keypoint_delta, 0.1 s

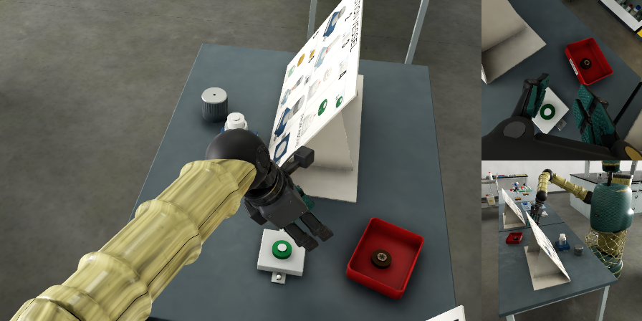R 109 695 528, 50 85 19, 36 0 -93, 54. Base. Camera 794, 0 72 70, 100 0 0

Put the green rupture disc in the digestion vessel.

R476511502496503500498502501 B500500500
